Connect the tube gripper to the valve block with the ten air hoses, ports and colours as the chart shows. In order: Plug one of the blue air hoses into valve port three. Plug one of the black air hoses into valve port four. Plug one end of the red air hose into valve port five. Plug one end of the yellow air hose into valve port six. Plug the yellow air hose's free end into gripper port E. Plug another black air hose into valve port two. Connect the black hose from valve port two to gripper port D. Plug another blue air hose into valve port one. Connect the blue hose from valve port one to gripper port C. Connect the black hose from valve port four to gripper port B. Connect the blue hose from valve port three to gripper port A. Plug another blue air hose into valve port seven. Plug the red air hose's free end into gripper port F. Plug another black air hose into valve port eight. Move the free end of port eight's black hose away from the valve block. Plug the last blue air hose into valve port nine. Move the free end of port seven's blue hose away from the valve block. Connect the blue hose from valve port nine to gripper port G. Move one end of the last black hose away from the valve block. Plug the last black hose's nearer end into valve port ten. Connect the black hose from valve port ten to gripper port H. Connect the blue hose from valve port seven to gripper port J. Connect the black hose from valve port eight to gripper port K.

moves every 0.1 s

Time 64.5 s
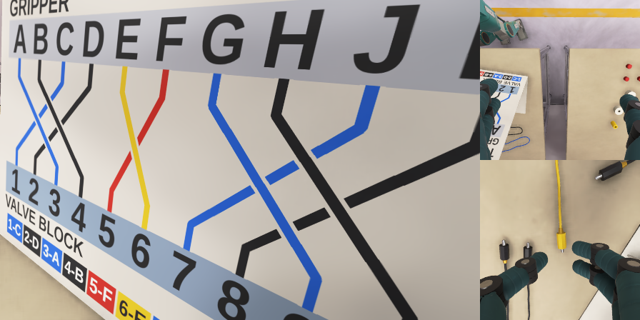C535 R530532314500600500504500400026t500478646i512521647m488521647e593452278 L390459263500600500404500529126t500575645i512426647m488426647e369436200 E500536

R497521500e496510503
R500512500
hold
hold
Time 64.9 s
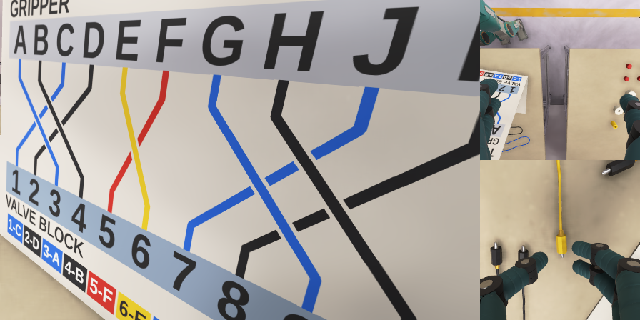C535 R530537314500600500505500400026t500478646i512521647m488521647e592455279 L390459263500600500404500529126t500575645i512426647m488426647e369436200 E500536

hold
R501504500496500501500
R502510500492499502500t500501500i500499500m500499500
R502517500489499502500
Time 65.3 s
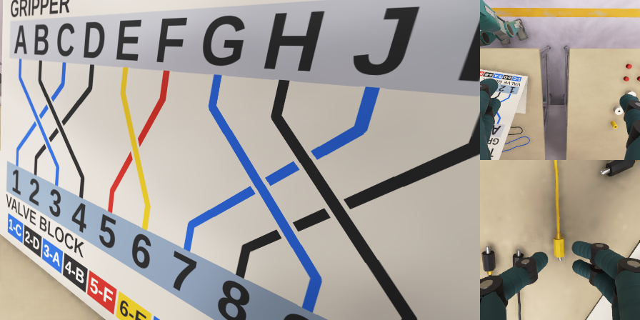C535 R530540313499600492506492400025t500478646i512521647m488521647e592458279 L390459263500600500404500529126t500575645i512426647m488426647e369436200 E500536

R502521501488499502500t500503500i500497500m500497500
R501520501492499501500t500503499i500498500
R501515500t500504500i500497500m500496500
R500508500499500500500t500506500i500495500m500494500
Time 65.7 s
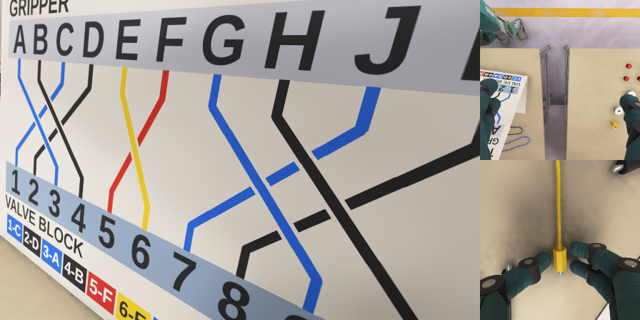C535 R531547314497598482507483402018t500483645i512518647m488517647e589465281 L390459263500600500404500529126t500575645i512426647m488426647e369436200 E500536

Ri500495500
Rt500504500i500495500m500494500
Rt500504501i500495500m500494500
Rt500501500i500498499m500498499
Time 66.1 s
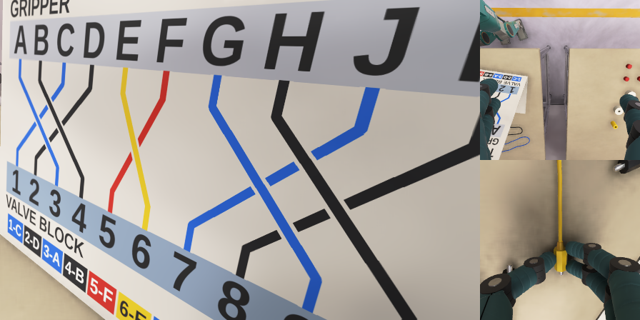C535 R531547314497598482507482402009t500487646i512514647m488513648e588465281 L390460263500600500404500529126t500575645i512426647m488426647e369436200 E500536

hold
hold
hold
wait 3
R501504498502500500500
